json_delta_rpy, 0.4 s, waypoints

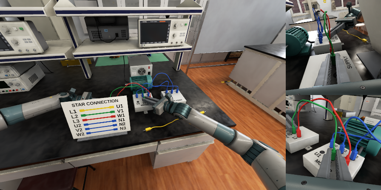R 659 60 69, 56 78 -27, 81 -58 -1, 12. L 596 284 66, 22 -95 -21, -97 -23 1, 12. Base. Camera 139 12 545, 76 9 -65, 12 -99 0

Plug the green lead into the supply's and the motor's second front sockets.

{"right": {"position": {"x": 0.1, "y": -0.3, "z": -0.1}, "rotation": {"roll": 0.0, "pitch": 0.1, "yaw": 0.0}, "grip": 0.00}, "left": {"position": {"x": 0.8, "y": 0.2, "z": 0.8}, "rotation": {"roll": 0.5, "pitch": 0.0, "yaw": 0.1}, "grip": 0.00}, "base": {"forward": 0.0, "left": -0.2, "turn_left": 0.0}}
